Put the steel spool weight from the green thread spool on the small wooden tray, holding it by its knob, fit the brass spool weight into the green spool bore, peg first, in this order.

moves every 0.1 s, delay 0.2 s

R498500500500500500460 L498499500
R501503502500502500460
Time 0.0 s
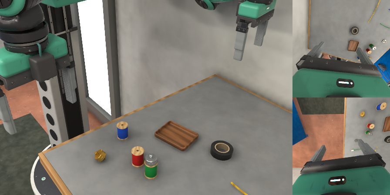C533 R453579357500600500565500576110e361536375 L564582430499600501434500425110e551563513

R506507504500506500460
R513513508500512500460 L499500500
R519519512500517500460
R522522514500519499460
R524523515500521499460
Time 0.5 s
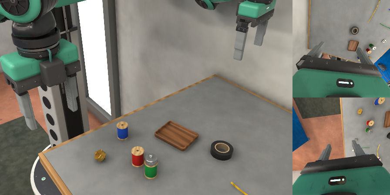C533 R458583360500600500574500567070e364538374 L564581430499600500434500425110e551563513

R525524515500522500500
R525525515500522500466
R525524516500521499500
R525524516500521499500
R525524516500522500500
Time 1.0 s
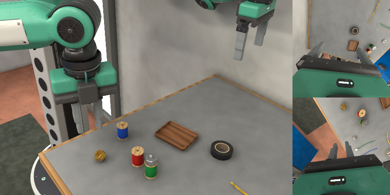C533 R472596368500600500595500532026e376547373 L564582430499600501434500425110e551563513

R525524515500522500500
R525524515500522499500
R525524515500522499500
R524525516500521500500
R525526516499521500500
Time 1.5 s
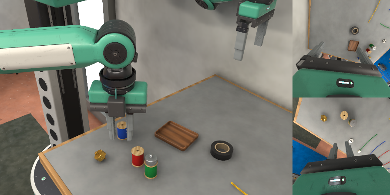C533 R486609376501600501600499491026e390557375 L564582430499600501434500425110e551563513

R524527515499521500500
R522528514500520499500
R516524510500515499500
R509519506500508499500
R503512503500503499500
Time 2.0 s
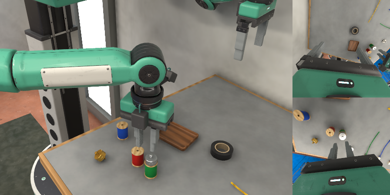C533 R500624385500600500589500454026e404567380 L564582430499600500434500425110e551563513

R500506501
R499501499500501500500
hold
hold
hold
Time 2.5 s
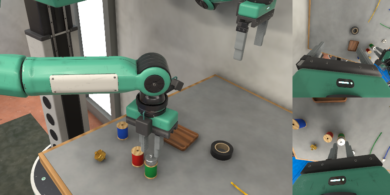C533 R502629386500600500586500449026e407570383 L564581430499600500434500425110e551563513

hold
R498500500
R497500500
hold
R498499500
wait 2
R499505500
R500509501499500499500
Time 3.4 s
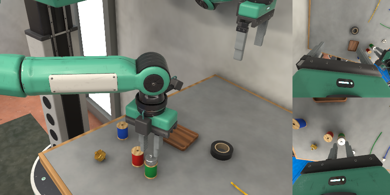C533 R501628386501600500586500449026e406570382 L564582430499600501434500425110e551563513

R499510501
R499509501
R498506500
R499503500
hold
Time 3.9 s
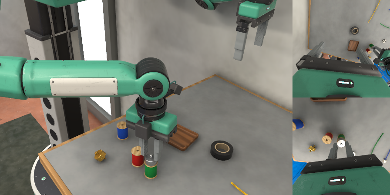C533 R502632386501600500586499449026e406572383 L564581430499600501434500425110e551563513

hold
R498500500
hold
R498500500500500500474
R499500500
hold
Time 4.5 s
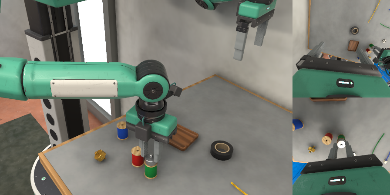C533 R502633386501600500586499449024e406572383 L564582430499600500434500425110e551563513

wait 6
R499501500
hold
hold
R500491501
R501483503501502498500
R506485514503508492500
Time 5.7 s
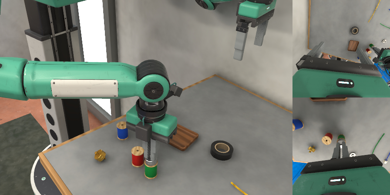C533 R502633386501600500586499449007e406572383 L564581430499600500434500425110e551563513

R511493526506514486500
R514498532509517484500
R515500533510517483500
R516502534511517483500e487525517
R516503534513518483500
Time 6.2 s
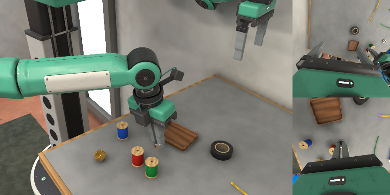C533 R508628397522597508572489432007e402575385 L564581430499600500434500425110e551563513

R516504534514517483500
R515506533515516484500
R514512532515515485500
R512518528514513487500
R507519518509508491500
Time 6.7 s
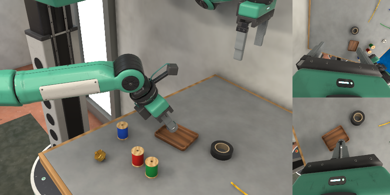C533 R517630416553582519544493410007e394588395 L564581430499600501434500425110e551562513

R502517508504503496500
R500510502
R499505500501500499500
R499501500
R498499500500500500500
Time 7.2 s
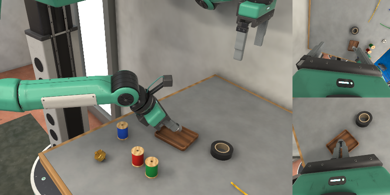C533 R520638423564574523534500406007e390597404 L564582430499600501434500425110e551562513

hold
hold
R499504500
R499507500500500499500
R499508500
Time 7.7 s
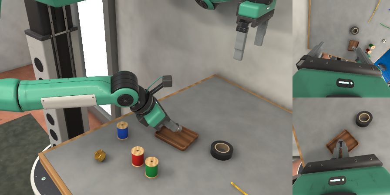C533 R520638423564573523534500406007e390597404 L564581430499600500434500425110e551562513

R499506500
R499504500
hold
R498501500
hold
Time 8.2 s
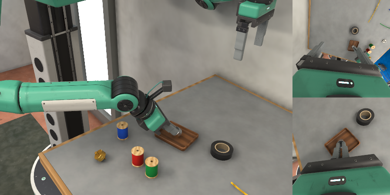C533 R520642423565573523534500406007e390598405 L564581430499600500434500425110e551562513

hold
R498501500500500500519
hold
hold
hold
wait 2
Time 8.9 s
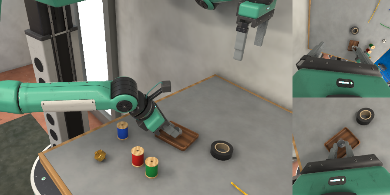C533 R520642423565573523534499406026e390598405 L564582430499600501434500425110e551562513

R498490499
R494480498
R483473493500501500500
R471472489500502500500
R460480485500503500500
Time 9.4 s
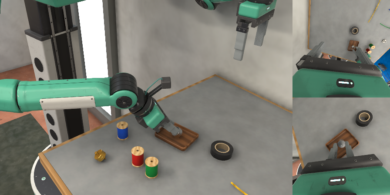C533 R519638422565573523534499406026e389597404 L564582430499600500434500425110e551562513

R454490482500503500500
R451496480500503500500
R450499480500504500500
R451500480500504500500
R451500481500503500500
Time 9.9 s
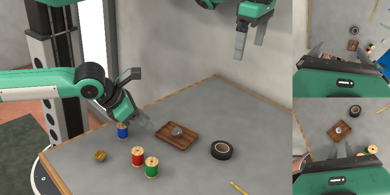C533 R498629414566573519528499404026e368587398 L564581430499600501434500425110e551562513

R451502480500503500500
R452505480500504500500
R457512482500504500500
R464519485
R479521491500501500500
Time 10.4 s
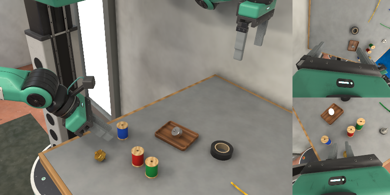C533 R472630403567573514521499402026e343568396 L564581430499600500434500425110e551562513

R492518496
R499512500
hold
R499501500
hold
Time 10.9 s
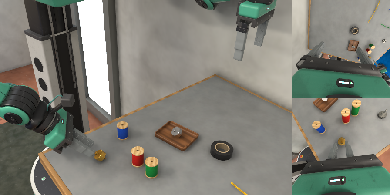C533 R462639398567573512519499402026e338564397 L564582430499600501434500425110e551562513

hold
R502504500501500500500
R505508500
R505509500
R505508500
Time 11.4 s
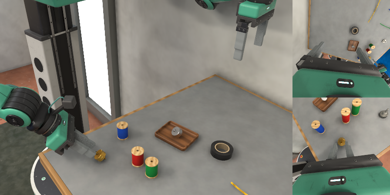C533 R463640399567573513519500402026e339565397 L564581430499600500434500425110e551562513

R503505500
hold
hold
hold
R499500500500500500474
hold
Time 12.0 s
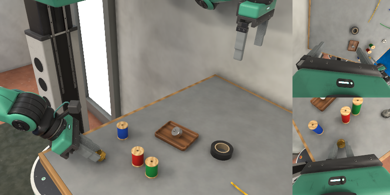C533 R466643399567573513519500402026e341569398 L564581430499600500434500425110e551562513

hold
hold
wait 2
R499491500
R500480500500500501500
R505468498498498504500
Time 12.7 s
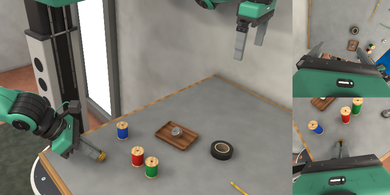C533 R466643399567573513519500402007e341569398 L564582430499600501434500425110e551562513

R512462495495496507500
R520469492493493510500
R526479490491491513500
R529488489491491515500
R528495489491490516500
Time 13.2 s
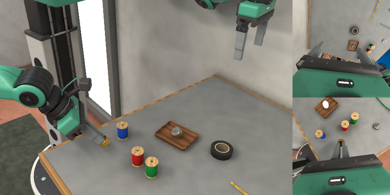C533 R471628397558580512525496403007e346567393 L564581430499600500434500425110e551562513

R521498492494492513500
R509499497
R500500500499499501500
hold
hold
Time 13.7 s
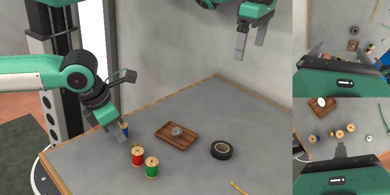C533 R484624392537593507540491409000e369575388 L565582429499600501434500425110e551562513

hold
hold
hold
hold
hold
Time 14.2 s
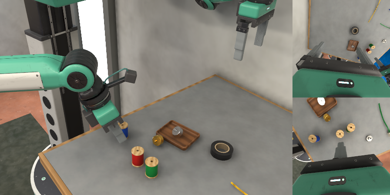C533 R484625393537593507540491409000e369575388 L564582430499600501434500425110e551563513

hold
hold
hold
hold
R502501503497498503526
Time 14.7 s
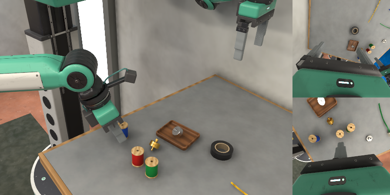C533 R484624393537593507540491409000e369575388 L564582430499600500434500425110e551562513

R507503507494497507500
R513506512491495511500
R517508516488493515500
R519507518487492517500
R520507519487492518500
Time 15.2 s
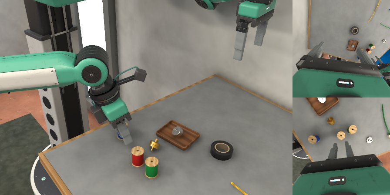C533 R487626396528596501546488412026e378577387 L564581430499600501434500425110e551562513

R520507519488491519500
R520507520488491520500e568497508
R520508520489491520500e569487507
R519509519489492520500e569480508
R518511517490493519500e567478512
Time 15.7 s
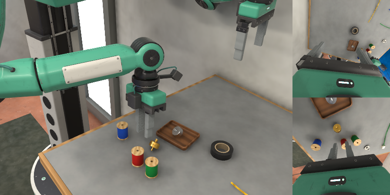C533 R498630406495598479564487424026e410580390 L564581430499600501434500425110e551562513

R516512515492493517500e560480517
R509513509495495512500e542484514
R503512504498498506500e525489509
R499508501500499502500e514492504
R499504500e509493502
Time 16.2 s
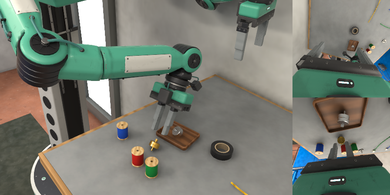C533 R508637414468586461576498435026e441570396 L565582430499600500434500425110e551562513

R499501500500500500500e506496502
hold
hold
hold
R496504497
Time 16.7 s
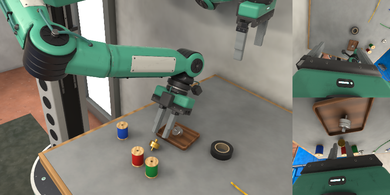C533 R508639414467585460576500435026e445567396 L564582430499600501434500425110e551562513

R493508494
R493509494
R494508495
R496505497
R498503499
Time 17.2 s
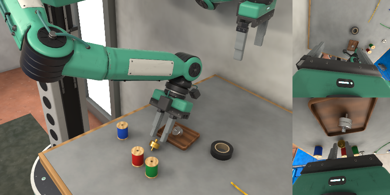C533 R506642412467585460576500435026e443568395 L564582430499600501434500425110e551562513

R499501500
hold
hold
R499501500500500500474
hold
hold
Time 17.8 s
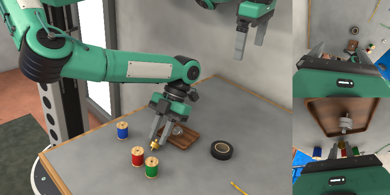C533 R506643412466585460576500435026e442568395 L564582430499600500434500425110e551562513

hold
hold
hold
R499491499501500499500
R499481498501500498500e502485492
R498471493504500495500e496474482
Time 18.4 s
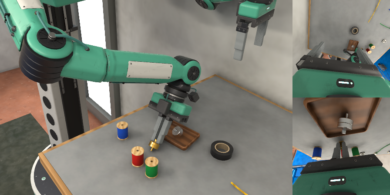C533 R506643412466585460576500435007e443568396 L564582430499600500434500425110e551562513

R496467487508501492500
R495472480512502489500
R495481476514502488500
R496488475515502487500
R496492476515502486500
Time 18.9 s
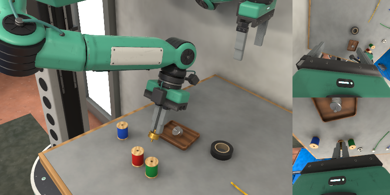C533 R505629405479594473575498434007e434558385 L564581430499600500434500425110e551562513

R496494476514502486500
R496496476514502486500
R496498478514502487500
R496500480513502488500
R497504486509501492500
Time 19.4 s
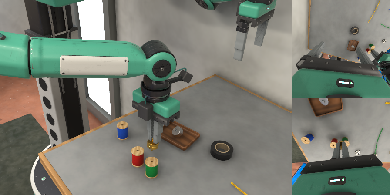C533 R504625392503600501572498431007e412556377 L564581430499600500434500425110e551562513

R497507492505501496500
R498506497502500498500
hold
hold
R498500500
